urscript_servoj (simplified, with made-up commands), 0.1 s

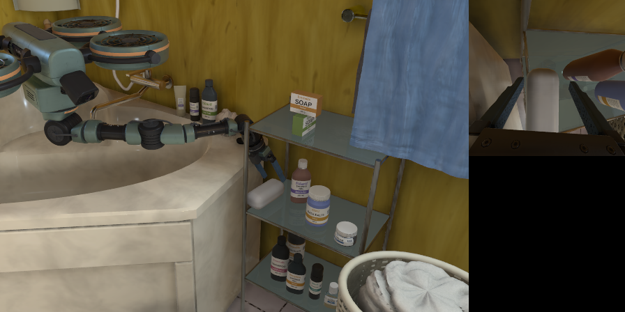R joints -36 90 -85 31 84 -65 150, 481 564 80, 20 41 -89, 97 7 25, 80. Torso joints 154. Camera 1425 -414 884, -67 57 -47, 64 77 1
servoj([-0.6216, 1.5663, -1.4834, 0.5484, 1.4673, -1.1342, 2.6241])
rq_move(0)
set_torso([0.154])

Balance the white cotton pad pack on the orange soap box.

servoj([-0.6184, 1.5469, -1.4555, 0.5189, 1.4923, -1.1227, 2.5879])
